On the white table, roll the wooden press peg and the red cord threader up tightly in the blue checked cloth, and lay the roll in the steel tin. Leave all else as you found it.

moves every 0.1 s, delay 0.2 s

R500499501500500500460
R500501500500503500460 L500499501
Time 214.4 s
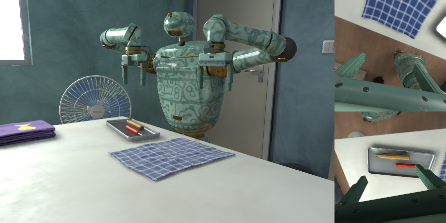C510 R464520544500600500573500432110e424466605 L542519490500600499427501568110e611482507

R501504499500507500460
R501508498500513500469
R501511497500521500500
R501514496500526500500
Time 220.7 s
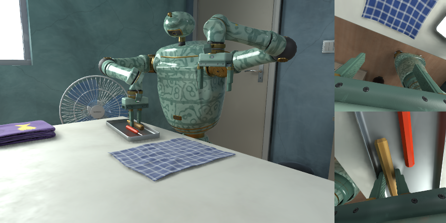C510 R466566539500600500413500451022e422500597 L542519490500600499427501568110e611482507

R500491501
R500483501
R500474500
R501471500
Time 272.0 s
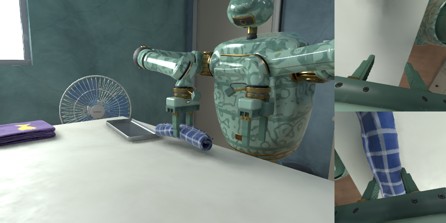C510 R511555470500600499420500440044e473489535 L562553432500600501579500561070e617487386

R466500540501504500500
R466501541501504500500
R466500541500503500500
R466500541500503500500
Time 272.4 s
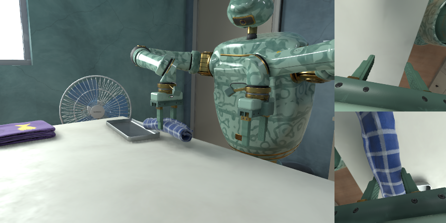C510 R497554487500600500417500444044e470488557 L562553432500600501579500561070e617487386

R466500540501504501500
R466501540501504501500
R467501539501503500500
R467502539500503500500
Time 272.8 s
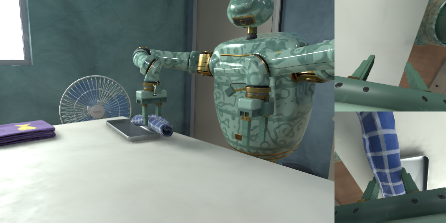C510 R482555504500600500415500448044e472489578 L562553433500600501579500561070e617487386

R469505537500503500500
R474511531501502501500
R479516525501501501500
R486519516
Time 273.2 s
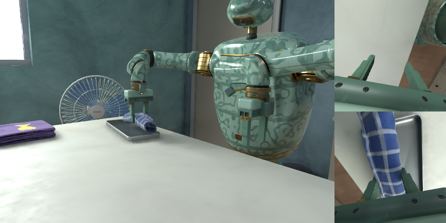C510 R470556519501600499413500451044e476491591 L562552433500600500579500561070e617487386

R493519509
R498514504
R500509501
hold
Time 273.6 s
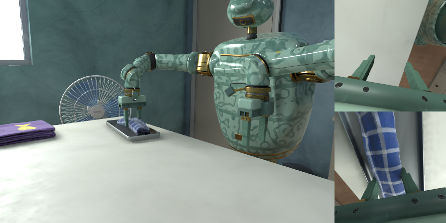C510 R463565526500600500412500452044e478494596 L562553433500600500579500561070e617487386

R500501500
hold
hold
hold
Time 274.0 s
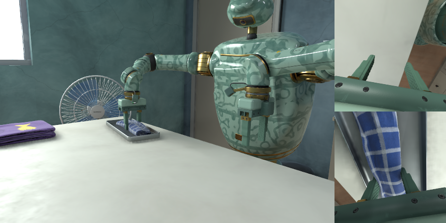C510 R463566526500600500412500452044e478495596 L562552433500600500579500561070e617487386

hold
R501500500500500500518
hold
hold
hold
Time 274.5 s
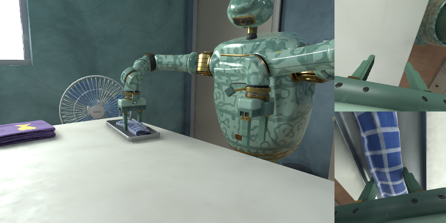C510 R463567526500600500412500452062e478495596 L562553433500600500579500561070e617487386

R500498500
R500493500
R500486500
R502477501
R504468502
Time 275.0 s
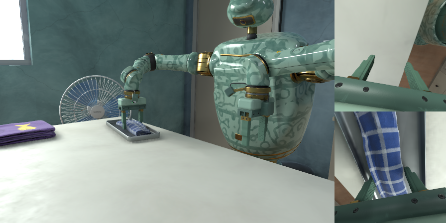C510 R463564526500600500412500452062e478494596 L562553433500600500579500561070e617487386

R509463505
R514460508
R519461510
R521465511
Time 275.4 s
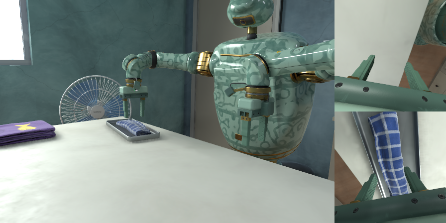C510 R465551528500600500412500452062e480491599 L562553432500600500579500561070e617487386

R517474509
R512482506
R506491503
hold
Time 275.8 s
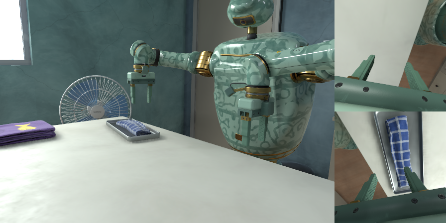C510 R473537532500600500412500452062e484488604 L562553433500600500579500561070e617487386

hold
hold
hold
hold
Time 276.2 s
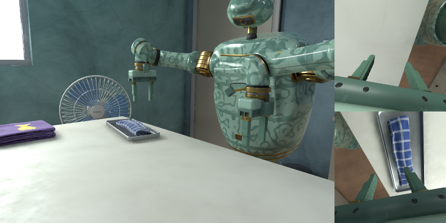C510 R474536532500600500412500452062e484488604 L562553433500600500579500561070e617487386

hold
hold
hold
hold
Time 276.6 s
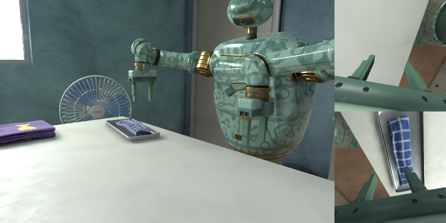C510 R474536532500600500412500452062e484488604 L562553433500600500579500561070e617487386

hold
hold
hold
hold
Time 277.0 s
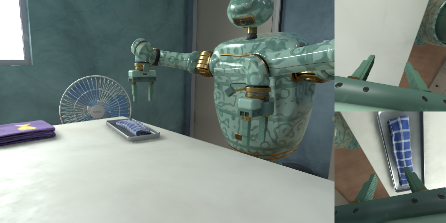C510 R474536532500600500412500452062e484488604 L562553433500600500579500561070e617487386

done
